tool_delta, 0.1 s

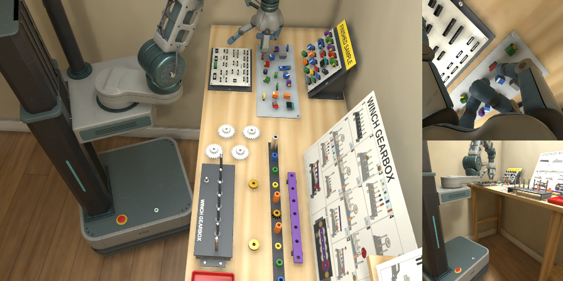R 186 863 1063, 0 100 0, 100 0 -7, 81, tips 0 -123 138, 20 0 158, 0 -23 105, -20 0 157. Base. Camera 1725, -1 81 59, 100 1 0

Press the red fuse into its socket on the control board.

R501500516500500499500t500497497i499500499m500500500r500500500 B500500500
